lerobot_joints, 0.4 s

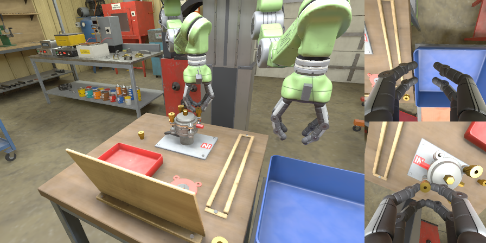R joints -39 -35 87 56 128 138 -131, 360 30 955, -1 0 -100, 47 -88 -1, 16, tips 18 -16 146, 18 16 147, -18 6 143, -18 -6 143. L joints 19 -6 58 66 105 165 -5, 482 336 980, 0 0 -100, 0 100 0, 32, tips 18 24 146, 18 -24 146, -18 -24 146, -18 24 146. Torso joints 775. Base. Camera 975 296 1251, -78 -42 -47, -45 89 -5
{"right_j1.pos": -39.0, "right_j2.pos": -35.3, "right_j3.pos": 87.1, "right_j4.pos": 56.0, "right_j5.pos": 128.2, "right_j6.pos": 137.5, "right_j7.pos": -131.1, "right_grip.pos": 13, "right_thumb_x.pos": 18.3, "right_thumb_y.pos": -15.5, "right_thumb_z.pos": 146.4, "right_index_x.pos": 18.4, "right_index_y.pos": 16.5, "right_index_z.pos": 146.6, "right_middle_x.pos": -18.4, "right_middle_y.pos": 5.6, "right_middle_z.pos": 142.9, "right_ring_x.pos": -18.4, "right_ring_y.pos": -5.9, "right_ring_z.pos": 142.8, "left_j1.pos": 19.0, "left_j2.pos": -5.9, "left_j3.pos": 57.9, "left_j4.pos": 66.5, "left_j5.pos": 104.7, "left_j6.pos": 165.1, "left_j7.pos": -4.6, "left_grip.pos": 25, "left_thumb_x.pos": 18.4, "left_thumb_y.pos": 24.1, "left_thumb_z.pos": 146.5, "left_index_x.pos": 18.4, "left_index_y.pos": -23.6, "left_index_z.pos": 146.3, "left_middle_x.pos": -18.4, "left_middle_y.pos": -23.6, "left_middle_z.pos": 146.3, "left_ring_x.pos": -18.4, "left_ring_y.pos": 23.5, "left_ring_z.pos": 146.3, "t1.pos": 775.4, "forward.pos": 0.0, "left.pos": 0.0, "turn_left.pos": 0.0}

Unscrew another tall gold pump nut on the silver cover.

{"right_j1.pos": -37.0, "right_j2.pos": -35.9, "right_j3.pos": 89.1, "right_j4.pos": 53.1, "right_j5.pos": 130.3, "right_j6.pos": 134.5, "right_j7.pos": -172.4, "right_grip.pos": 1, "right_thumb_x.pos": 18.3, "right_thumb_y.pos": -7.8, "right_thumb_z.pos": 143.6, "right_index_x.pos": 19.4, "right_index_y.pos": 4.6, "right_index_z.pos": 141.8, "right_middle_x.pos": -18.4, "right_middle_y.pos": 3.9, "right_middle_z.pos": 142.3, "right_ring_x.pos": -18.4, "right_ring_y.pos": -4.2, "right_ring_z.pos": 142.1, "left_j1.pos": 19.1, "left_j2.pos": -5.2, "left_j3.pos": 55.3, "left_j4.pos": 68.1, "left_j5.pos": 105.7, "left_j6.pos": 164.0, "left_j7.pos": -3.6, "left_grip.pos": 25, "left_thumb_x.pos": 18.4, "left_thumb_y.pos": 24.1, "left_thumb_z.pos": 146.5, "left_index_x.pos": 18.4, "left_index_y.pos": -23.7, "left_index_z.pos": 146.4, "left_middle_x.pos": -18.4, "left_middle_y.pos": -23.7, "left_middle_z.pos": 146.4, "left_ring_x.pos": -18.4, "left_ring_y.pos": 23.7, "left_ring_z.pos": 146.4, "t1.pos": 782.2, "forward.pos": 0.0, "left.pos": 0.0, "turn_left.pos": 0.0}
